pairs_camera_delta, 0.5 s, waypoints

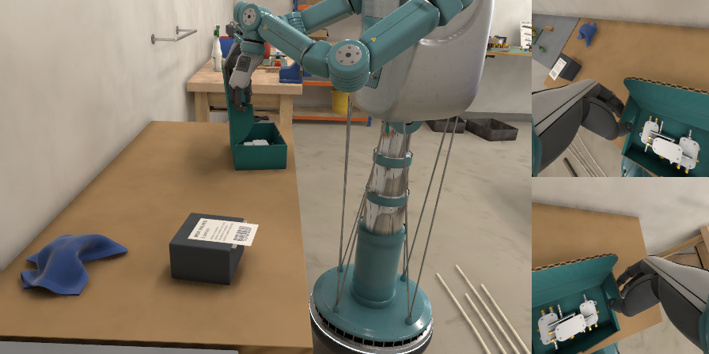R -88 -291 1379, 22 97 1, -62 14 77, 20, tips 17 30 124, 23 69 126, 2 62 125. L -58 -204 1180, 11 66 75, 42 -71 56, 21, tips 16 -29 124, 21 -66 126, 8 -64 126. Base. Camera 1331, 2 -92 -40

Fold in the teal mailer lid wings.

R: position x=+11 y=+0 z=-8 rotation rx=-3.3 ry=-14.2 rz=-0.3 grip=+16 thumb thumb_x=-2 thumb_y=-9 thumb_z=+0 index index_x=-3 index_y=+6 index_z=-2 middle middle_x=+2 middle_y=+11 middle_z=+0 | L: position x=+9 y=-6 z=+8 rotation rx=+2.3 ry=+9.7 rz=+10.6 grip=+16 thumb thumb_x=-1 thumb_y=+7 thumb_z=+0 index index_x=+1 index_y=-9 index_z=-1 middle middle_x=-4 middle_y=-9 middle_z=-1 | base forward=+0 left=+0 turn_left=+0.0
